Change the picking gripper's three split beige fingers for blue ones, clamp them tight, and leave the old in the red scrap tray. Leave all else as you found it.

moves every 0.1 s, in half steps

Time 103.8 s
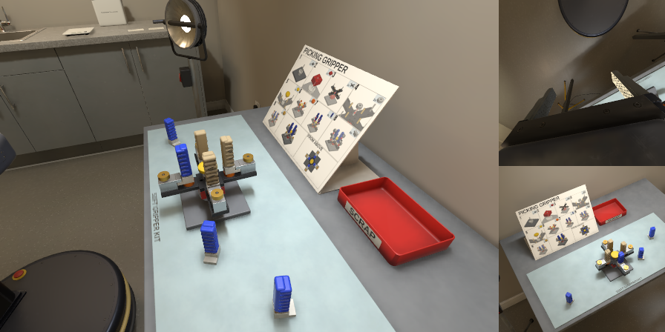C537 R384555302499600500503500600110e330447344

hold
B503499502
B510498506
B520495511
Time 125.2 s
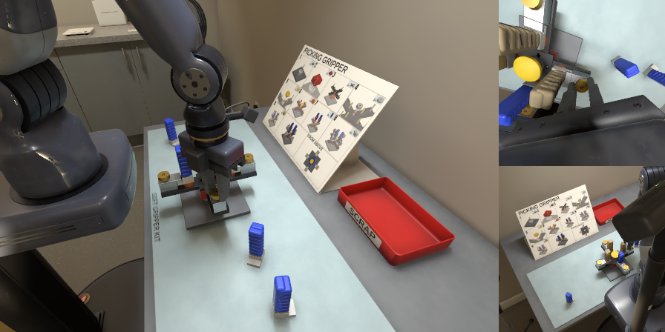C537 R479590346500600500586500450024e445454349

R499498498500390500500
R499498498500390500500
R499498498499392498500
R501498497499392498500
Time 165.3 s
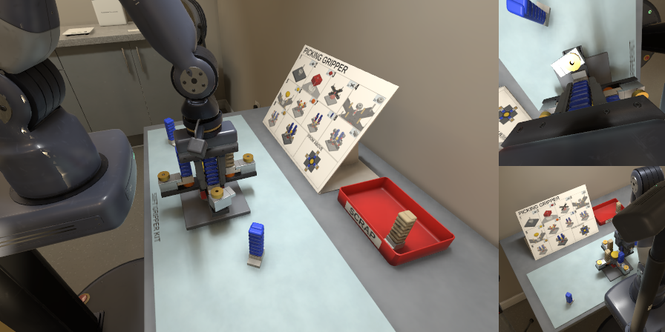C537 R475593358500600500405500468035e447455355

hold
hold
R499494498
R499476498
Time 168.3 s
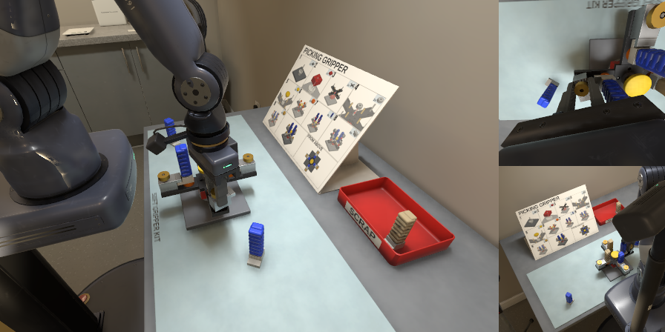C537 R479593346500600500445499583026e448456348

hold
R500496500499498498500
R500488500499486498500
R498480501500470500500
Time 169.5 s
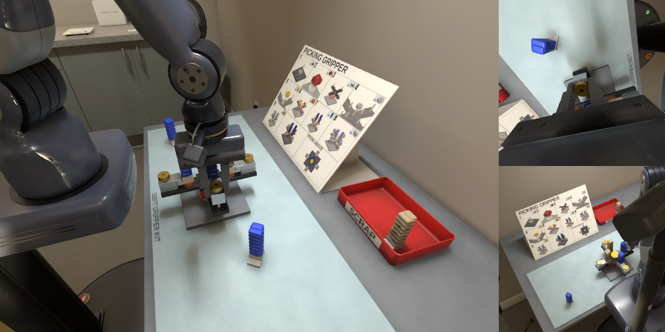C537 R479589346500600500403500474026e444453349

R500518500500488500500
R499518498500496500500
R497516499
R500514500
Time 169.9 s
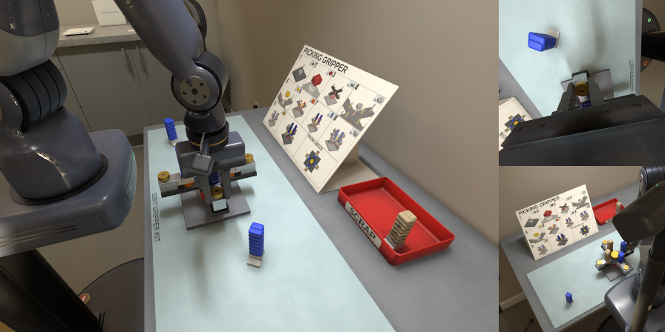C537 R479593346500600500405500468026e448456348

R500508500
hold
hold
R500500500500500500510
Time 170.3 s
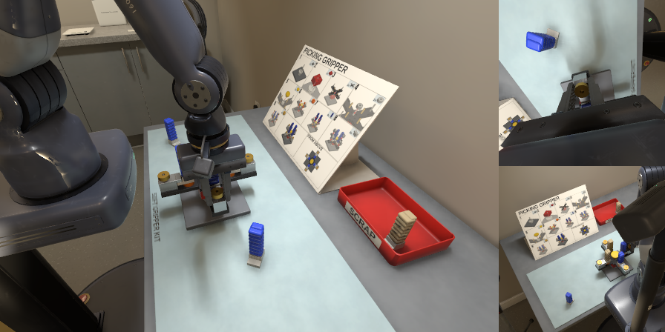C537 R479594346500600500405500468026e449456348

R500500500500500500508
hold
hold
R497490499
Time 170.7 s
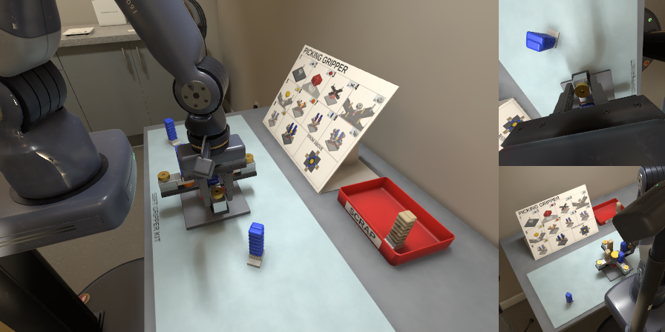C537 R479594346500600500405500468034e450456348

R497474499
R497472499
hold
R500498500
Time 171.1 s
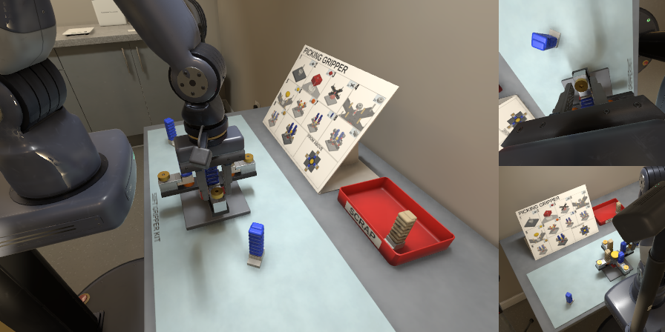C537 R479590346500600500405500468034e445454348

hold
hold
R499498498500500500467
hold
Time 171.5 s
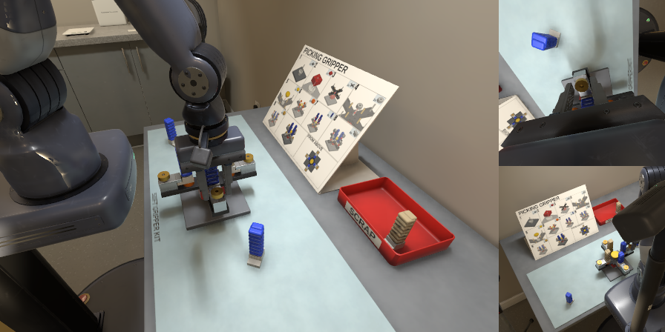C537 R479590346500600500405500468034e445454348

hold
hold
hold
hold
R500500500500524500500
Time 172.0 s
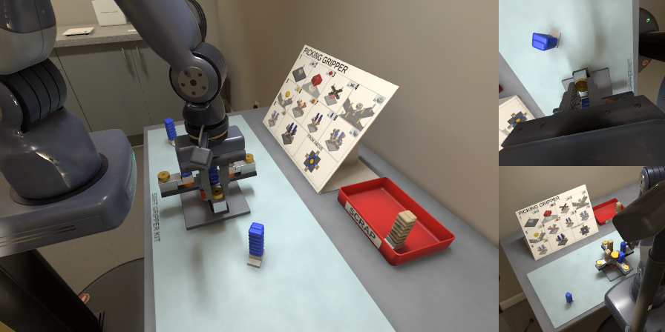C537 R479590346500600500405500468022e445454348

R500500500500566500500
R500500500500596500500
R500500500500606500500
R500500500500606500500
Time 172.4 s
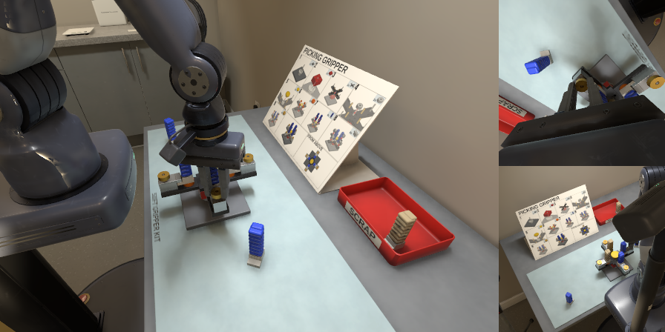C537 R479590346500600500402500520022e445454349

R498500501502608499500
R498500501502608499500
R498500501501608502500
R498500501503606501500
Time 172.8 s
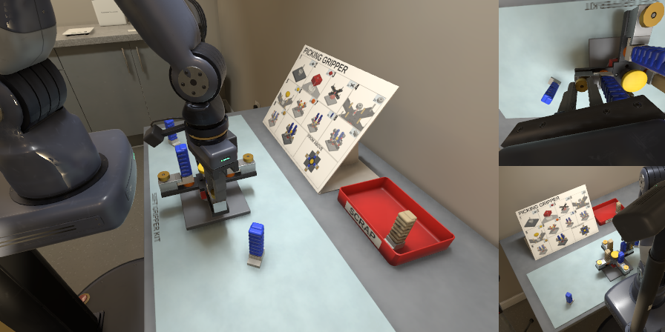C537 R479590346500600500456500590022e445454349

R498500501502606499500
R498500501502606499500
R498500501503608501500
R498500501503608501500
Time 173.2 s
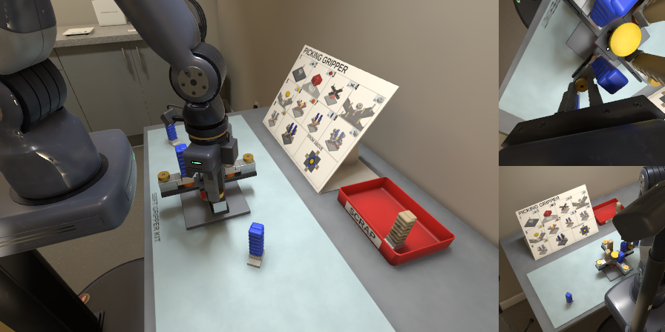C537 R479590346500600500534500594022e445454349

R498500501502608499500
R498500501502606499500
R498500501502608499500
R498500501502608499500
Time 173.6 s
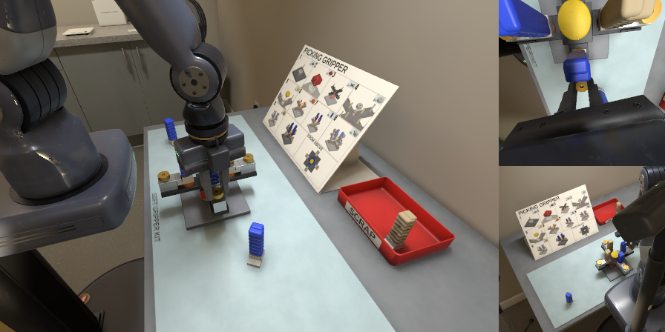C537 R479590346500600499592500540022e445454349

R500500500502606499500
R500500500502608499500
R500500500502606499500
R500500500502606499500
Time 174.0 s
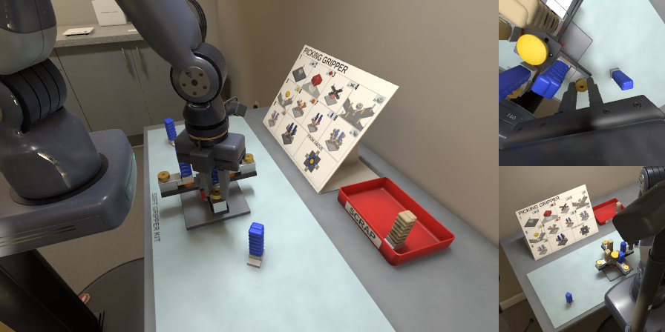C537 R479590346500600500592500462022e445454349

R498500501502606499500
R498500501502608499500
R500500500502608499500
R500500500500582500500
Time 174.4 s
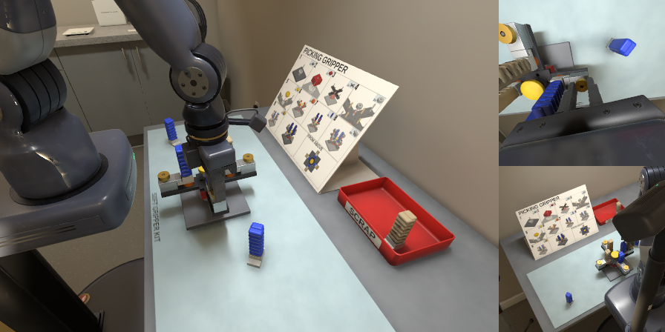C537 R479590346500600500536500407022e445454348

R500500500500540500500
hold
hold
R498500501500500500511
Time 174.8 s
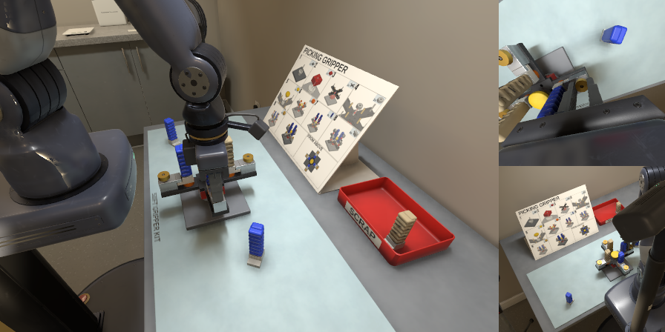C537 R479590346500600500519500402022e445454349

hold
hold
hold
R499500498500492500500
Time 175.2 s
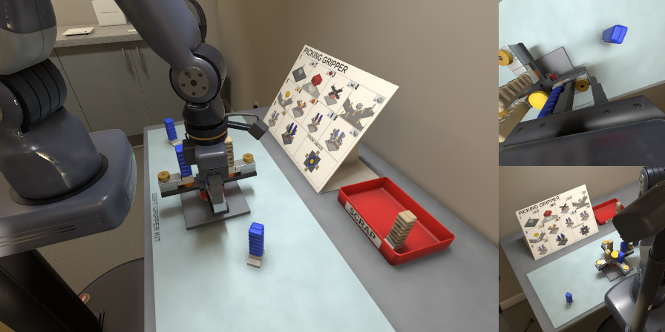C537 R479590346500600500519500402033e445454349

R499500498500454500500
R500500500500412500500
R500500500500394500500
R500500500500392500500
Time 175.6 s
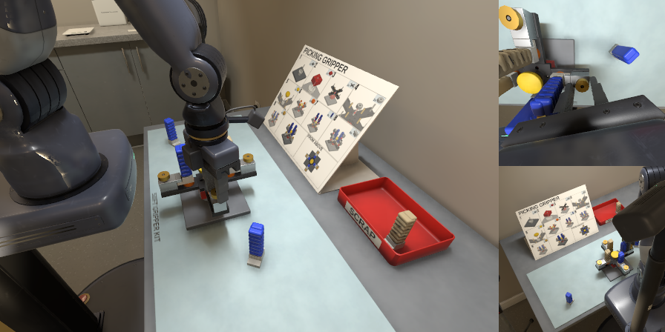C537 R479590346500600500560500420033e445454349

R499498498500392500500
R499498498500392500500
R500500500500392500500
R500500500500392500500
